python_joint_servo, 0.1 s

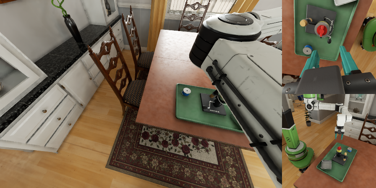R joints -4 91 89 81 -91 -91 9, 746 -341 310, 0 0 -100, -100 -5 0, 52. Torso joints 479. Base. Camera 515 185 633, 58 -8 -81, -13 -99 0
arm.servo_j([-0.062, 1.581, 1.551, 1.417, -1.580, -1.596, 0.164])
arm.gripper.move(0.052)
torso.move(0.479)
base.move(0.000, 0.000, 0.000)

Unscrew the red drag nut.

arm.servo_j([-0.020, 1.558, 1.570, 1.341, -1.557, -1.571, 0.347])
